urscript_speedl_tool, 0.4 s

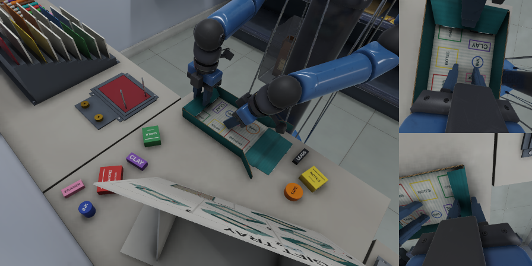R 29 546 561, -3 100 2, -75 -4 65, 29. L 127 564 484, -38 86 34, 68 1 73, 34. Base. Camera 1384, 3 79 61, 100 -4 0

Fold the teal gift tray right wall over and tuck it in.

speedl(in_tool([0.001, 0.020, 0.035, -0.14, 0.01, 0.00]), a=5) # right
rq_move(216) # right
speedl(in_tool([0.000, 0.000, 0.000, 0.00, 0.00, 0.00]), a=5) # left
rq_move(162) # left
set_base([0.000, 0.000, 0.000])
